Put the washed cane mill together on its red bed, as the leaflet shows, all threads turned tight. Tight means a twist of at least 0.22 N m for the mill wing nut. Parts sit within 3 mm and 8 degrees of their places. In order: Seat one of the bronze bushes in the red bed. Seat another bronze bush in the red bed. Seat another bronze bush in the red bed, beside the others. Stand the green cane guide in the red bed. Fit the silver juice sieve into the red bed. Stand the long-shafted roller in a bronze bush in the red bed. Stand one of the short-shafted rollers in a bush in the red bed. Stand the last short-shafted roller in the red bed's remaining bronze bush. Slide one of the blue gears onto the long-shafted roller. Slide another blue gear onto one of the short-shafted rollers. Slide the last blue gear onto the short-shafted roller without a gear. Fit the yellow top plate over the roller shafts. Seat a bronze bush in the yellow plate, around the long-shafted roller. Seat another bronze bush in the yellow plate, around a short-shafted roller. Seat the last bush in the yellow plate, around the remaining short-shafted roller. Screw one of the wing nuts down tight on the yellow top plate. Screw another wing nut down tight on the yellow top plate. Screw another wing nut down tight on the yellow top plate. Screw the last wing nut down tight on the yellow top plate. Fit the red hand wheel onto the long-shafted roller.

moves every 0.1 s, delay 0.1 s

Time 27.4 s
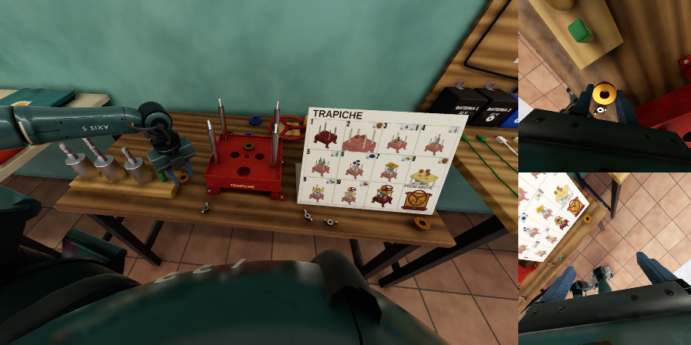C548 R605550275516597520578500437110e630525203 L439613348500600500577499564039e384538300 E519547

L500447500
L500447499
L501447500
L505449503500503500500
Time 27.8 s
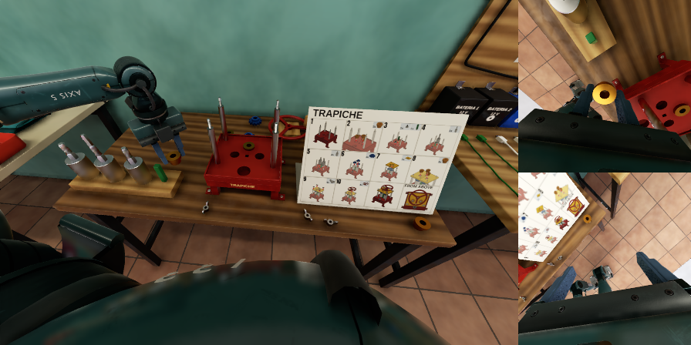C548 R605550275516597520578500437110e630525203 L439590348500600500577499564039e382534298 E519547

L512454506500507501500
L522461511500513501500
L532468516500518500500
L538473520500521500500e532478529
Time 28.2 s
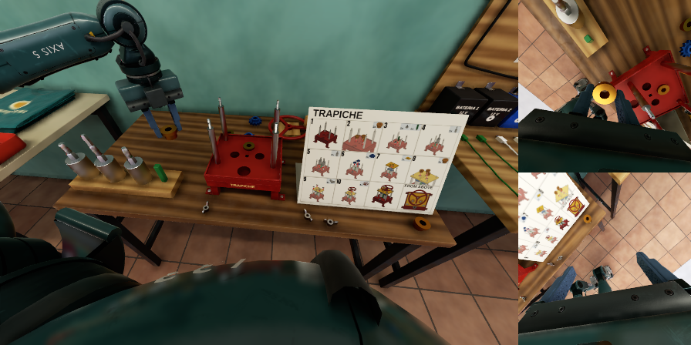C547 R605550275516597520578500437110e630525203 L444571351500600500583500555039e387528303 E519547

L541477521500523501500e537478529
L542478521500524501500e540482528
L542479521500524500500e540484524
L539483520500522499500
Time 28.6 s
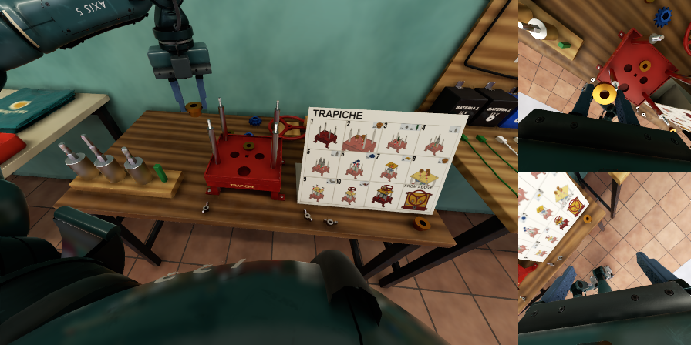C548 R605550275516597520578500437110e630525203 L461560360499600499597501525039e402520316 E519547

L535490518500520500500
L526508513501515500500
L518525509501510500500
L508538505
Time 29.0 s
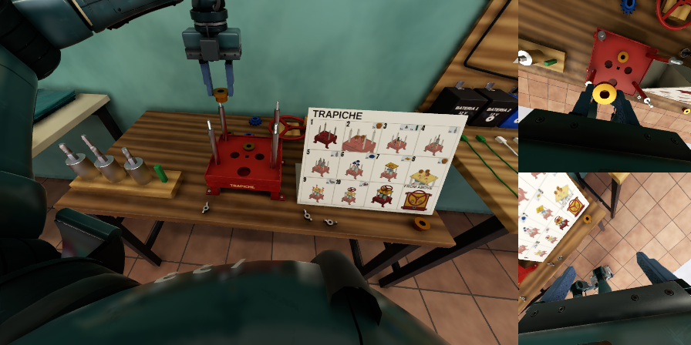C548 R605550275516597520577500437110e630525203 L476557367499600499600501495039e417517323 E520547

L502545503
L500550501
L500552500
L500550500e498517502
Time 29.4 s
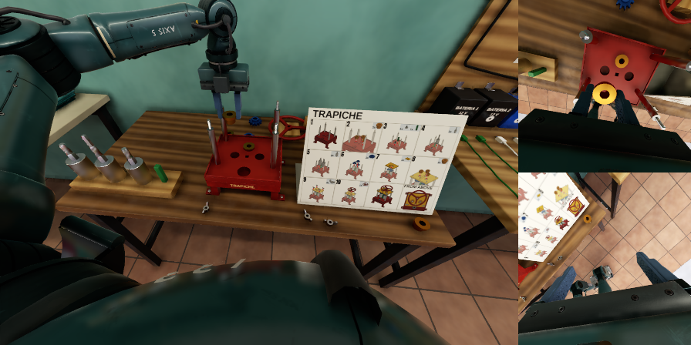C548 R605550275516597520578500437110e630525203 L478576369499600499600501491039e417525325 E519547

L500546500e500515502
L500538500e501514502
L500528500e500512501
L500517500e501506501
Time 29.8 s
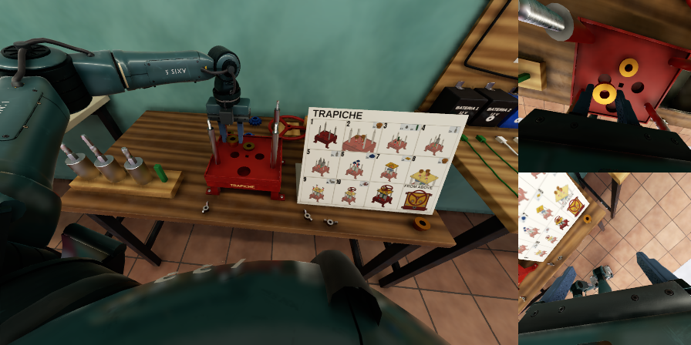C548 R605550275516597520578500437110e630525203 L478596368499600499600501492039e417532326 E519547

L500509500500501500500
L501503500
L500501500500500500500
hold
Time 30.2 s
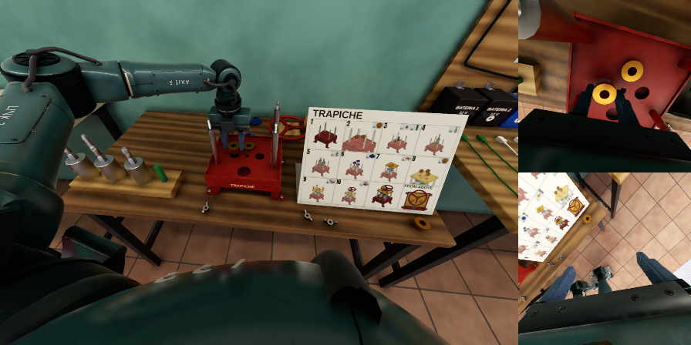C548 R605550275516597520578500437110e630525203 L478601368499600499600501491039e418533326 E519547

hold
hold
L500506500500500499500
L500511500500500498500
L499511500
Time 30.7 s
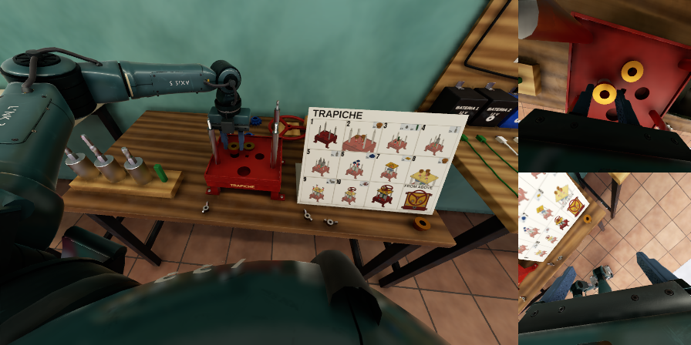C547 R605550275516597520578500437110e630525203 L478602368500600499600500491039e417534327 E519547

L500507500
hold
L500501500
hold
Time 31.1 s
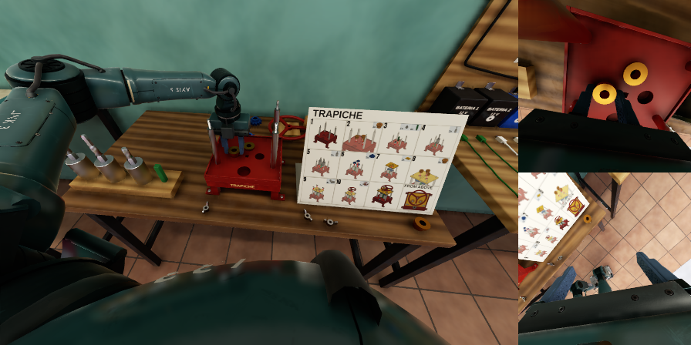C548 R605550275516597520578500437110e630525203 L478606368501600499600499491039e417536326 E519547

hold
L500503500
L500506500
L500507500
L500506500500500500511
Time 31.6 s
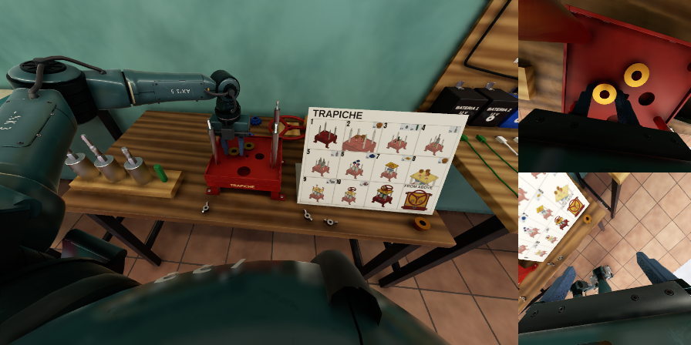C548 R605550275516597520578500437110e630525203 L478607368501600499600499491039e417536326 E519547

L500504499
hold
hold
hold
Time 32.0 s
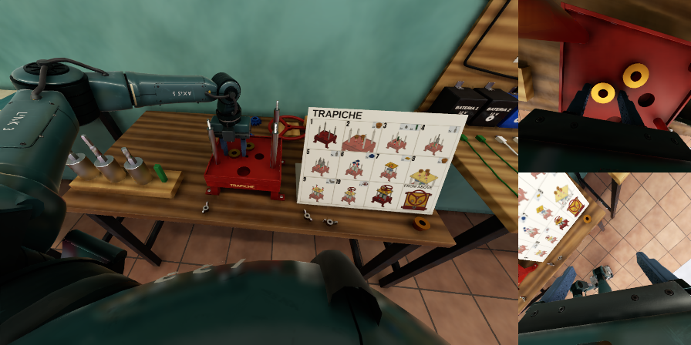C547 R605550275516597520578500437110e630525203 L479608369501600500600499491049e417537327 E519547

hold
R501506505500499500460 L497496500
R503514510499498500460 L497486500
R505523516497497501460 L500471500
R507530521496496502461 L501461499
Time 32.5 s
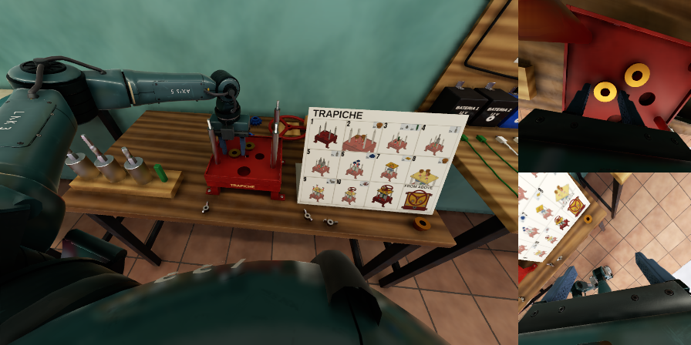C548 R606553277516597519578499438101e630525203 L478606368501600499600499491050e417536326 E520547

R508536525496495502500 L500454500
R508539527496494502500e501494519 L499451499
R509541528496493502500e500492523 L498448498
R509541528496494502500 L495449495500500500500
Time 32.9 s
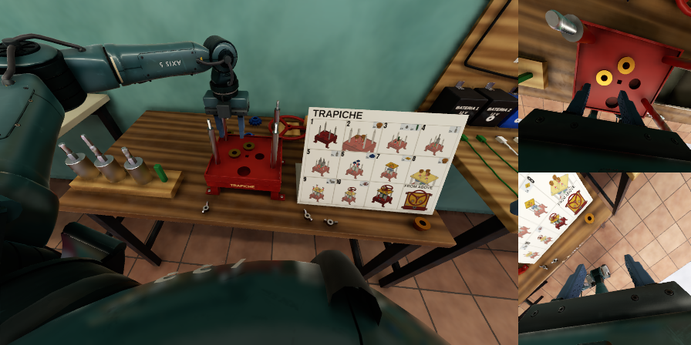C548 R609568287511598513583498444065e631523211 L478587368501600500600499491050e416529325 E520547

R509541529496494502500 L490452489502499500500e490478491
R509541529497493502500 L484456483504498501500
R509540529497493503500 L478464476505498501500
R509541529497494503500 L473471471505498500500
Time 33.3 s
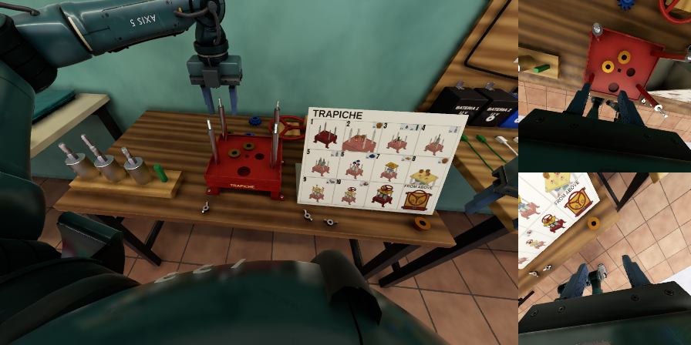C548 R613585300507599508588497453062e630522224 L474566364501600503600499492050e411520321 E519547

R509540529497494502500 L469479468506498500500
R509539528497494502500 L467485465507497500500
R508535525497494502500 L467487464507497500500
R506531520498495502500 L467489465507497500500
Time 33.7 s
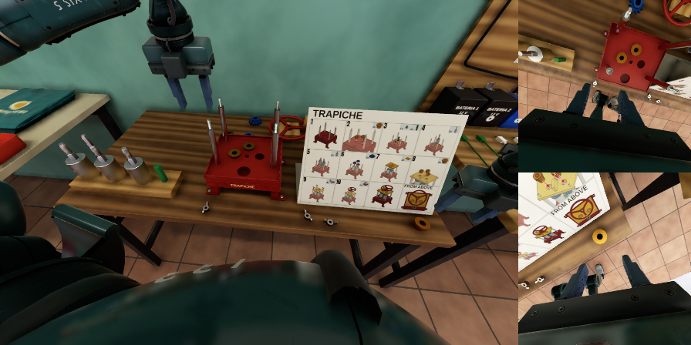C548 R616603312502600502592499461062e628526240 L461555350501599513600500496050e396520310 E519547

R503526513499497501500 L470490468506497500500
R502522506 L474491472505498500500
R501515502e500511502 L480494479503498500500
R500509500 L486496485502499500500
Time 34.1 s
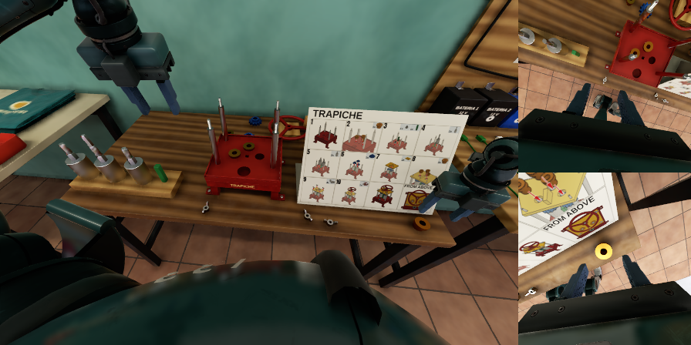C548 R618615318500600500594500466062e625531249 L449551337500597523600500500050e384526298 E519547

R500504500 L491497490502499500500
L494498494
R500501500 L497499497
hold
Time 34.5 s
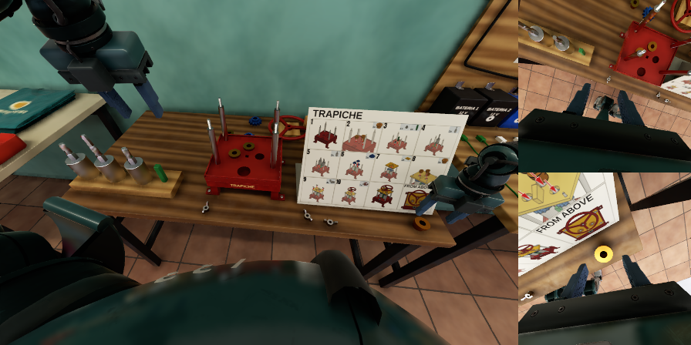C547 R618617318500600500594500465062e625534249 L444549332500596526600499501050e380528293 E519547

hold
hold
R500506501
R500513501
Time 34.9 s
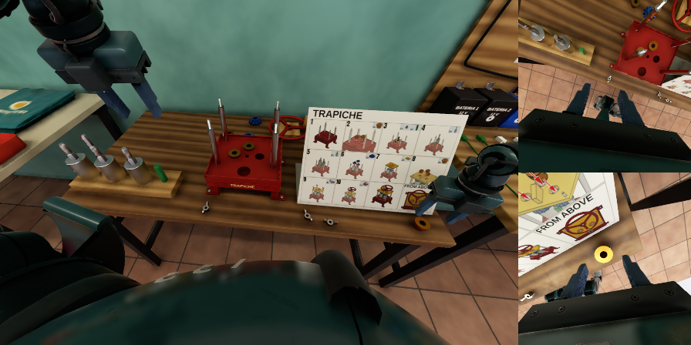C547 R618618318500600500594500465062e625534249 L444549332500597526600500501050e380528293 E519547

R500519501
R500521502
R500519501
R500514500
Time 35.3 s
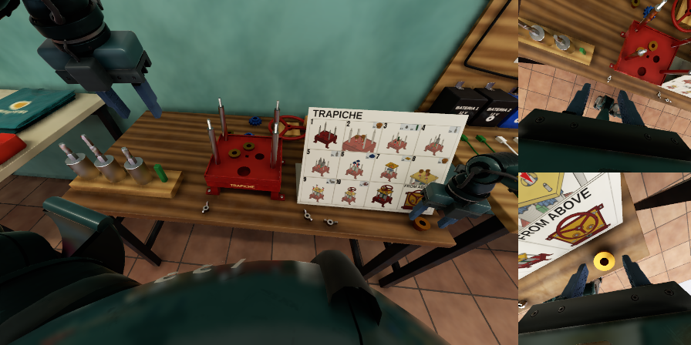C548 R618626319500600500594500465062e624537251 L444549332500597526600500501050e380528293 E519547

R500509500
R500506500
hold
hold
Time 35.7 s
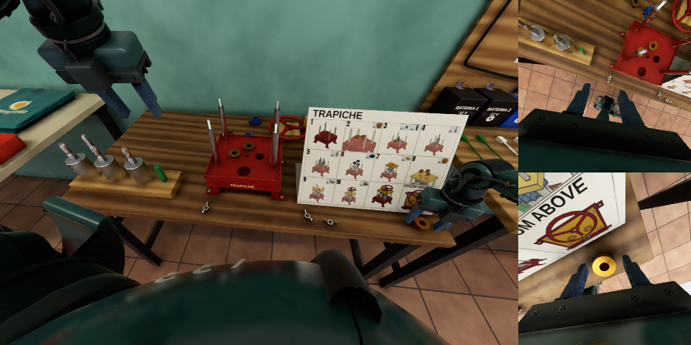C548 R618630319500600500594500465062e624540252 L444549332500597526600500501050e380528293 E519547

R500500500500500500464
hold
hold
hold
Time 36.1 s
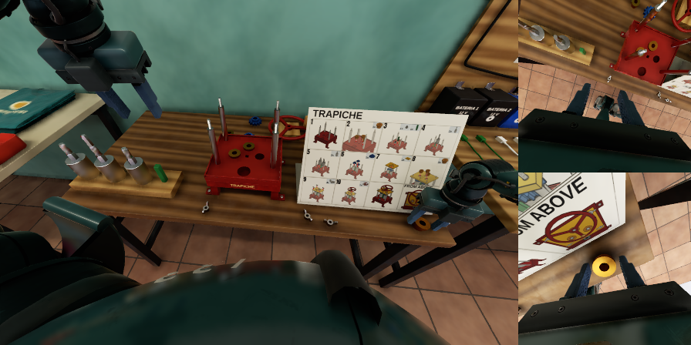C548 R618630319500600500594500465047e624540252 L444549332500597526600500501050e380528293 E519547

hold
hold
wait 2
R500493500
R499485498
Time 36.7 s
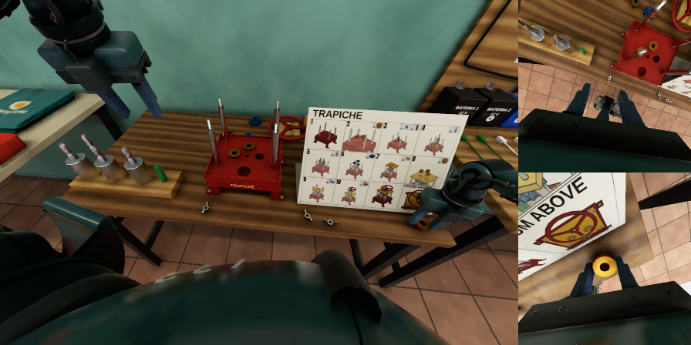C548 R618630319500600500594500465039e624540252 L444549332500597526600500501050e380528293 E519547

R497477493501502500500
R496472487502503499500
R494465481503504498500e510479472
R493459477503505498500
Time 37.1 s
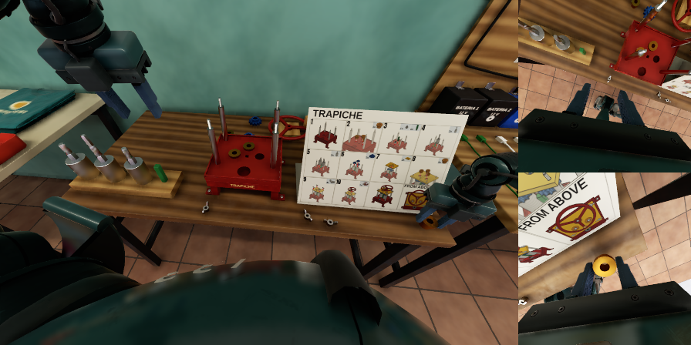C548 R617621316501600502593500463039e626535246 L444549332500597526600500501050e380528293 E519547

R492455475503506498500
R492454475503506498500
R492454475503505498500
R492453475503505498500
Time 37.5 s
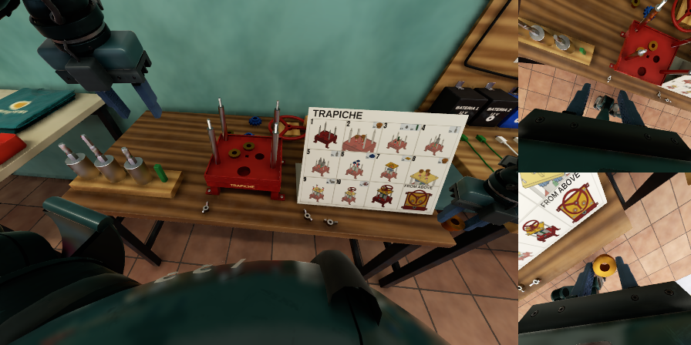C547 R614602305505600507590498456039e630528231 L444549332500597526600500501050e380528293 E519547

R493453475503506498500
R493454475503506498500e500495471
R492454475503505498500e499496474
R492453475503505498500e499499476 L500500500
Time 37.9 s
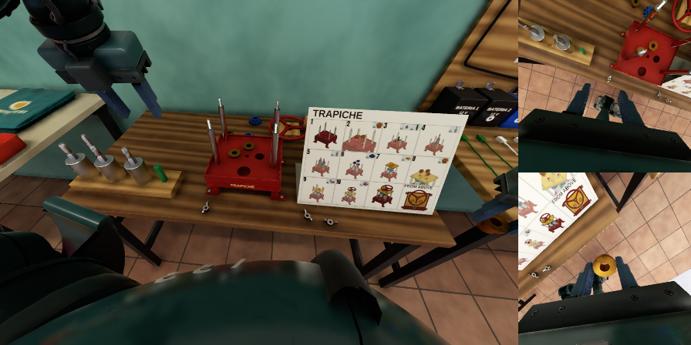C547 R611582294509599512586498448039e631526217 L444549332500597526600500501050e380528293 E519547

R493453475503506499500e499501479
R493454475503506499500e498500484
R493458477503505498500e498498487
R494462480503504498500
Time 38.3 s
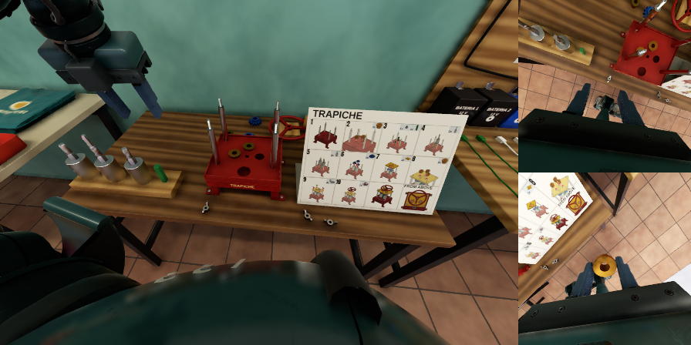C547 R608562283513598517581499441039e631526207 L444549332500597526600500501050e380528293 E519547

R495470485502503499500
R497479489501502500500
R498487493
R499491496501501500500
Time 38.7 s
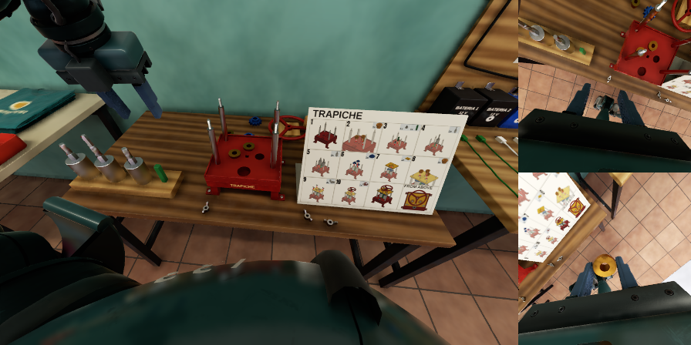C547 R606550276516597520578500438039e630525204 L444549332500597526600500501050e380528293 E519547

hold
R500498500
hold
hold
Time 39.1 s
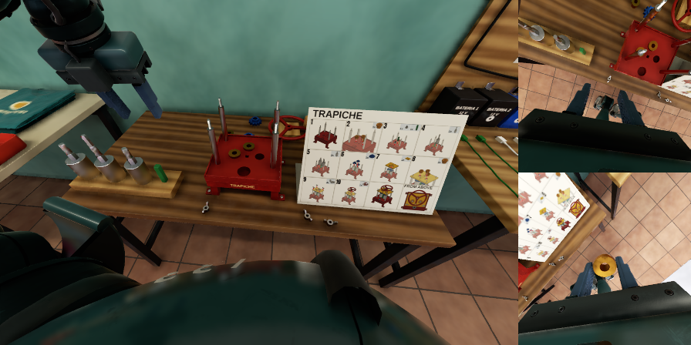C548 R606547275516597520577500437039e630525204 L444549332500597526600500501050e380528293 E519547

B500500501
B504498508
B512495521
B521492536
B528490549
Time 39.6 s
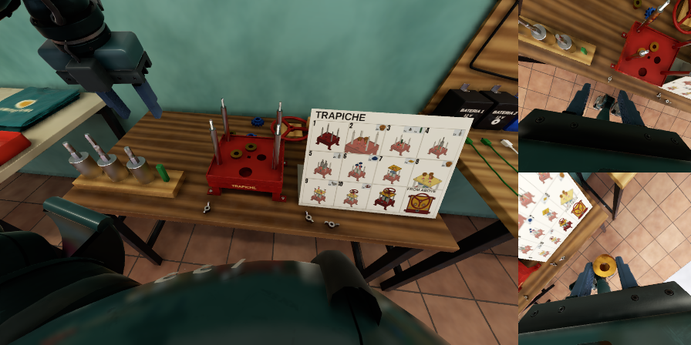C547 R606547275516596521578500437039e630525204 L444549332500597526600499501050e380528294 E520547

B534488559
B538486567
B540485571
B541485572
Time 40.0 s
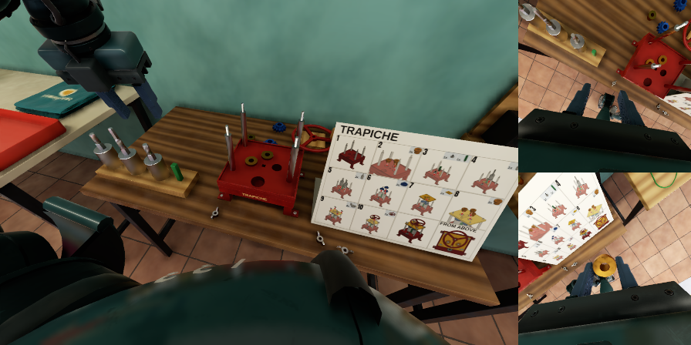C547 R606547275516597520578500437039e630525204 L444549332500597526600499501050e380528293 E520547

B540486570
B536488564
B531489556
R499499499 B524491544
